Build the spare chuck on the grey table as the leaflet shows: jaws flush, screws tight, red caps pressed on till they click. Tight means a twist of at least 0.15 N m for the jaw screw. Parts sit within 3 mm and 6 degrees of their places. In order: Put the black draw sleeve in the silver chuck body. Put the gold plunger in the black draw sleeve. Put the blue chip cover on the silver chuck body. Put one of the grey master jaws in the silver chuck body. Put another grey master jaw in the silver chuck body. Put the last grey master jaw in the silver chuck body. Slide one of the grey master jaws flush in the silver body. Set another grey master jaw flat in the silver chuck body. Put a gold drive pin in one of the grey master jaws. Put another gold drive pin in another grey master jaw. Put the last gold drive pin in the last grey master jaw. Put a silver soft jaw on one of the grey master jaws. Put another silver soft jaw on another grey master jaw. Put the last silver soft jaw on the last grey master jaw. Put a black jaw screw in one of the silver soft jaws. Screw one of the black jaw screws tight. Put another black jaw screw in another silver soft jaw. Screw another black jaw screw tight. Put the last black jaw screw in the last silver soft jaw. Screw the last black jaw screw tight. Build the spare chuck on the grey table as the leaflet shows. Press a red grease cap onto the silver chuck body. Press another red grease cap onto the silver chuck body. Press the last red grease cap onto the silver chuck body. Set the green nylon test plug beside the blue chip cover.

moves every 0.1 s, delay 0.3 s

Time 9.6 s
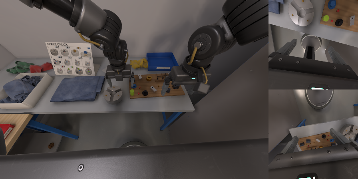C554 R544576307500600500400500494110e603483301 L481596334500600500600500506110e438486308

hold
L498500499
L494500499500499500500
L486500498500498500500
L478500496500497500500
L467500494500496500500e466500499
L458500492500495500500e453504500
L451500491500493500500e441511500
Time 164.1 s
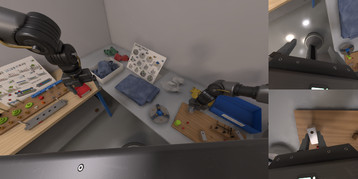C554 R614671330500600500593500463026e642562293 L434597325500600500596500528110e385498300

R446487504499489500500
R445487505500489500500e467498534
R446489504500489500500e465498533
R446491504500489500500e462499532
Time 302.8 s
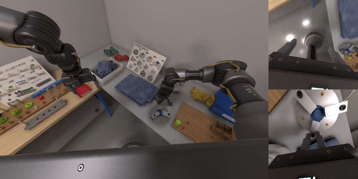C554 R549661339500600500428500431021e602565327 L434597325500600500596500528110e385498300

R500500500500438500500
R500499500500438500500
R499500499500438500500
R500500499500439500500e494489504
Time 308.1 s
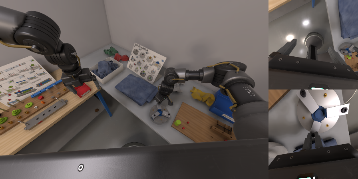C554 R550661339500600500412500452012e603567326 L434597325500600500596500528110e385497300

hold
R499500499500500500500
hold
hold
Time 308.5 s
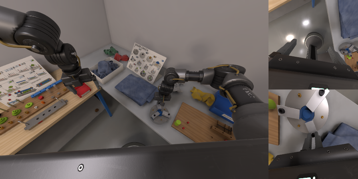C554 R550661340500600500400500506012e604570325 L434597325500600500596500528110e385497300

hold
R500500500500500500510
R500500500500500500509
hold
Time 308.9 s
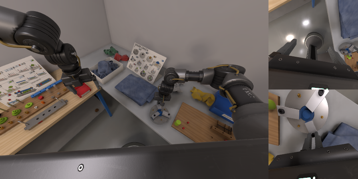C554 R549661339500600500400500506012e603570325 L434597325500600500596500528110e385497300

hold
R500500500500496500500
R500500499500475500500e499494502
R500500499500453500500
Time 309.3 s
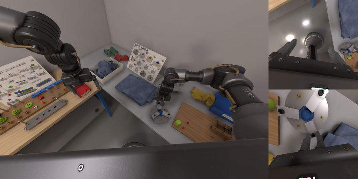C554 R549661339500600500400500506021e604570325 L434597325500600500596500528110e385498300

R500499500500441500500
R500500500500438500500e497489504
R500500501500438500500
R500500500500438500500
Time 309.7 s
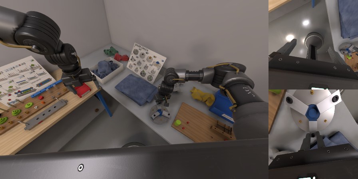C554 R550661339500600500412500452021e603568326 L434597325500600500596500528110e385498300

R500500500500438500500
R500500499500438500500
R501499500500437500500e496488504
R500499500500437500500
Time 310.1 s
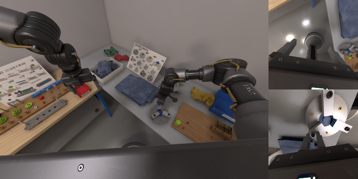C554 R549661339500600500482500402021e602564327 L434597325500600500596500528110e385498300

R500500500500438500500
R500500499500438500500
R500500500500439500500e494489504
R500499500500438500500
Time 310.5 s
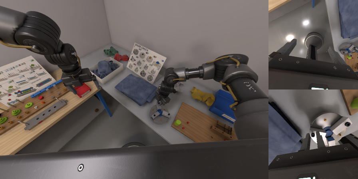C554 R549661339500600500557500418021e601560329 L434597325500600500596500528110e385498300

R500500500500438500500
R500500500500438500500e495490503
R500500500500438500500
R500499500500437500500e498497501
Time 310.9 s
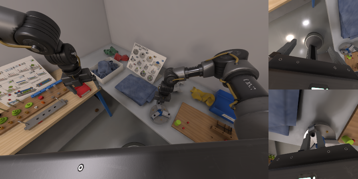C554 R549661339500600500600500503021e598556330 L434597325500600500596500528110e385497300

R500500500500437500500
R500500499500439500500e502503499
R500500500500438500500
R501500500500438500500e502502499
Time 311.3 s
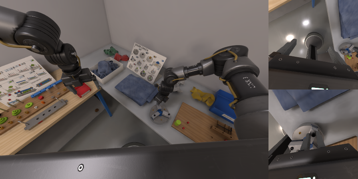C554 R550661339500600500560500580021e597553331 L434597325500600500596500528110e385497300

R500499501500438500500
R500500499500438500500
R500500500500439500500
R500500500500442500479
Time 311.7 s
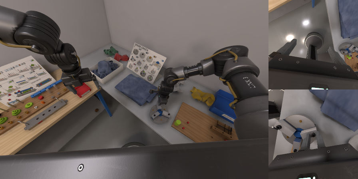C554 R550661339500600500475500597021e597554331 L434597325500600500596500528110e385497300

R500499500500462500500
hold
R500500500
hold
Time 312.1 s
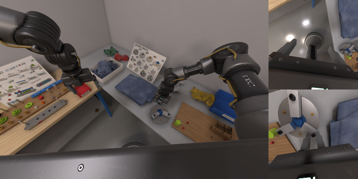C554 R550661339500600501417500556021e595551332 L434597325500600500596500528110e385497300

hold
R500500500500504500500
R500500500500524500500
R500500500500547500500
R500500500500560500500
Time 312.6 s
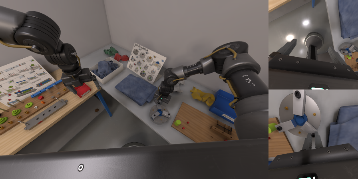C554 R550661339500600500416500554012e595550332 L434597325500600500596500528110e385497300

R500500500500562500500
R500500500500563501500
R500500499500562501500
R500500499500562500500e505508497
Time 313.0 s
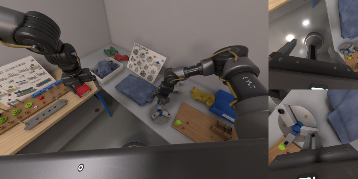C554 R549661339500600500465500594012e597553331 L434597325500600500596500528110e385497300

R500500499500562500500
R500500500500561500500
R500500499500562500500
R500500499500562500500
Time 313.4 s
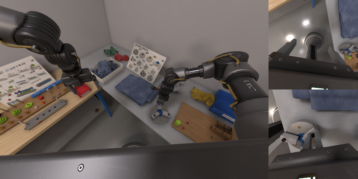C554 R549661339500600500551500586012e600558329 L434597325500600500596500528110e385498300

R500500499500563500500e501508498
R500500500500562500500
R499500500500562500500
R499500500500563500500
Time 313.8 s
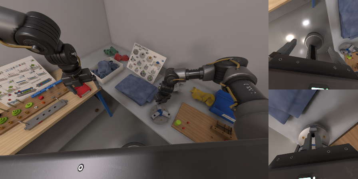C554 R550661339500600500599500514012e602563328 L434597325500600500596500528110e385498300

R500500499500562500500e502508497
R499500500500562501500e500500500
R499500500500562501500e499497501
R499500500500563500500
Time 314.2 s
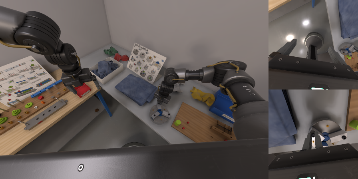C554 R550661339500600500565500424012e603567326 L434597325500600500596500528110e385498300

R499500500500562500500e500501500
R499500500500562500500e500497501
R499500500500562500500
R499500500500563500500e501502499
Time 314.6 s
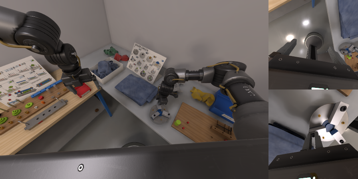C554 R550661339500600500482500402012e603567326 L434597325500600500596500528110e385498300

R499500500500563501500e501498500
R500500501500563501500
R500500501500558500500
R500500500500537500500
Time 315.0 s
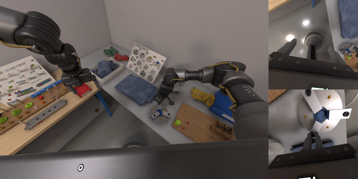C554 R550661339500600500418500443012e603567326 L434597325500600500596500528110e385498300

R500500500501515500500
hold
hold
R500500500500500500510
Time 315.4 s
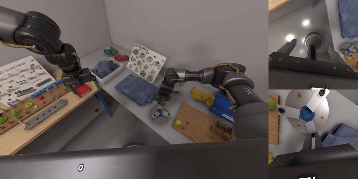C554 R550661339500600500400500506012e603569325 L434597325500600500596500528110e385498300

R500500500499496500509
R500500499500475500500e499494502
R500500499500452500500
R500500500500440500500
R500500501500438500500e496490504
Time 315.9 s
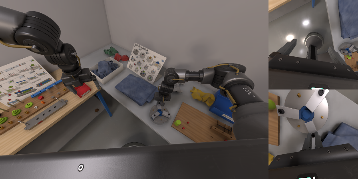C554 R550661340500600500400500501020e603568326 L434597325500600500596500528110e385498300

R500500500500438500500
R500499500500437500500
R500500499500438500500
R500500500500438500500e496489504
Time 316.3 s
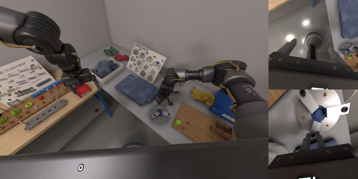C554 R550661339500600500425500434021e602565327 L434597325500600500596500528110e385498300

R500500500500438500500
R500499500500439500500
R500499500500438500500e494488504
R500500500500437500500
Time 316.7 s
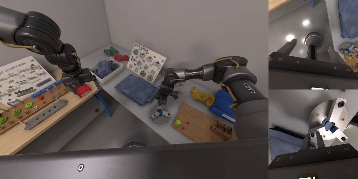C554 R549661339500600500516500401021e600560329 L434597325500600500596500528110e385498300

R500500500500438500500
R500500499500438500500
R500499500500438500500
R500500500500438500500e499496501
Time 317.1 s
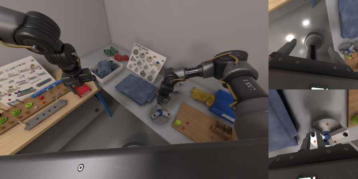C554 R550661339500600500581500441021e599557330 L434597325500600500596500528110e385498300

R500500500500438500500
R500500500500438500500e501498500
R500499500500437500500e500499500
R500500500500438500500e502502499
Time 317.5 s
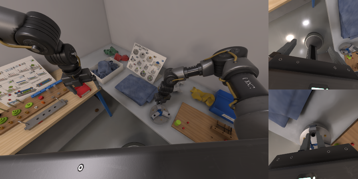C554 R549661339500600500597500525021e597554331 L434597325500600500596500528110e385498300

R500500500500438500500e502503499
R501500500499439500500
R500500500499438500500e501499500
R500499500500438500500
